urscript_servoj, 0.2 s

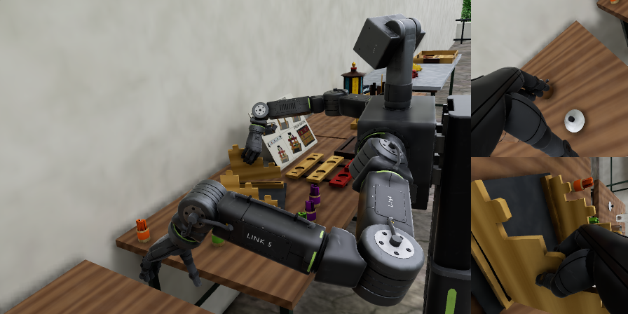R joints 83 50 -88 69 117 -70 -117, 606 -278 139, 48 2 -88, -46 86 -23, 2, tips 13 30 104, 18 44 106, 3 44 105, -11 42 102, -24 40 92. L joints 121 106 -103 101 88 -71 -4, 400 550 251, 0 0 -100, -100 0 0, 81, tips 13 10 103, 18 -89 104, 3 -90 105, -11 -90 102, -24 -88 86. Torso joints 736. Base. Camera -9 1044 728, 43 -83 -36, -90 -42 -9
servoj([1.4483, 0.8664, -1.5408, 1.1961, 2.0409, -1.2172, -2.0476]) # right
rq_move(250) # right
set_thumb([0.013, 0.030, 0.104]) # right
set_index([0.018, 0.044, 0.106]) # right
set_middle([0.003, 0.044, 0.105]) # right
set_ring([-0.011, 0.042, 0.102]) # right
set_little([-0.024, 0.040, 0.092]) # right
servoj([2.1125, 1.8445, -1.8044, 1.7705, 1.5300, -1.2380, -0.0706]) # left
rq_move(0) # left
set_thumb([0.013, 0.010, 0.103]) # left
set_index([0.018, -0.089, 0.104]) # left
set_middle([0.003, -0.090, 0.105]) # left
set_ring([-0.011, -0.090, 0.102]) # left
set_little([-0.024, -0.088, 0.086]) # left
set_torso([0.736])
set_base([0.000, 0.000, 0.0000])

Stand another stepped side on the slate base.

servoj([1.4517, 0.8720, -1.5484, 1.2091, 2.0350, -1.2032, -2.0406]) # right
rq_move(255) # right
set_thumb([0.012, 0.066, 0.083]) # right
set_index([0.015, 0.017, 0.091]) # right
set_middle([0.004, 0.038, 0.102]) # right
set_ring([-0.010, 0.039, 0.101]) # right
set_little([-0.023, 0.038, 0.091]) # right
